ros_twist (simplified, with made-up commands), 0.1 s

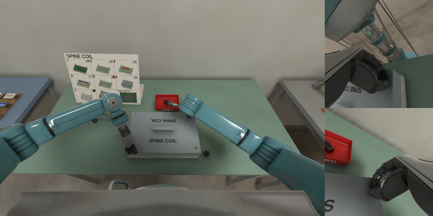R 485 -151 103, 0 -1 -100, 82 -57 1, 24, tips 14 26 124, 25 66 126, 6 66 125. L 309 144 103, 0 0 -100, 84 54 0, 25, tips 16 -26 124, 24 -65 126, 6 -67 125. Base. Head 0 53. Camera 102 0 668, 60 0 -80, 0 -100 0

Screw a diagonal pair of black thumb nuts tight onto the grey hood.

right_twist: {linear: {x: -0.001, y: -0.003, z: -0.004}, angular: {x: 0.03, y: -0.02, z: 2.06}}
right_gripper: {position: 0.035}
right_thumb: {thumb_x: 0.000, thumb_y: 0.000, thumb_z: 0.000}
right_index: {index_x: -0.005, index_y: 0.014, index_z: 0.000}
right_middle: {middle_x: 0.000, middle_y: 0.024, middle_z: 0.000}
left_twist: {linear: {x: 0.000, y: 0.000, z: 0.000}, angular: {x: 0.01, y: 0.00, z: 2.08}}
left_gripper: {position: 0.035}
left_thumb: {thumb_x: 0.000, thumb_y: 0.000, thumb_z: 0.000}
left_index: {index_x: 0.000, index_y: -0.013, index_z: 0.000}
left_middle: {middle_x: 0.000, middle_y: 0.000, middle_z: 0.000}
cmd_vel: {linear: {x: 0.000, y: 0.000}, angular: {z: 0.00}}
head: {pan: 0.00, tilt: 0.00}
